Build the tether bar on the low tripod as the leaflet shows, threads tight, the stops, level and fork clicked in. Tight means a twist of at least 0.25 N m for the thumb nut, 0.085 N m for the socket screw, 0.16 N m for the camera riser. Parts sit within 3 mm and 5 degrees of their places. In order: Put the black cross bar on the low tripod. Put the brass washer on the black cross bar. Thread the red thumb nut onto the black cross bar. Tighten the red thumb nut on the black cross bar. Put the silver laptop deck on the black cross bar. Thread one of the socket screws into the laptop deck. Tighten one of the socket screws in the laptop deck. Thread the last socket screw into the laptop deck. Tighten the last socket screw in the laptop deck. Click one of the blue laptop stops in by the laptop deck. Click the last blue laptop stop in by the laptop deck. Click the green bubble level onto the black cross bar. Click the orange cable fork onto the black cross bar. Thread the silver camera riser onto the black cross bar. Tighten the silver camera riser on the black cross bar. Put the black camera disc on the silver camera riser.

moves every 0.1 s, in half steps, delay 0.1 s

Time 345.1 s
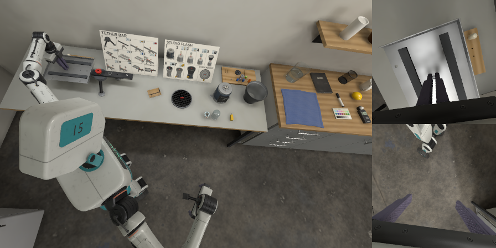C568 R541747234500600500543500590128e510702170 L313775450500600500528500596009e328703376

hold
hold
L500500500500500500510
hold
hold
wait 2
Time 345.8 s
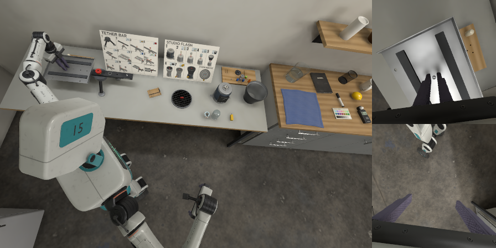C568 R541747234500600500543500590128e510702169 L313775450500600500532500595019e328703376

hold
L500500500500462500500
L500500500500422500500
L500500500500410500500
L500500500500410500500
L500500500500408500500
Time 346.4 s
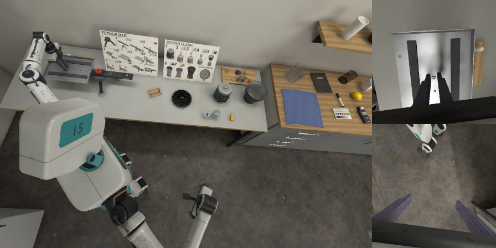C568 R541747234500600500543500590128e510702169 L313775450500600500478500598019e328702376

L501502499500414500500
L501502499500448500500
hold
hold
L501500501500500500481
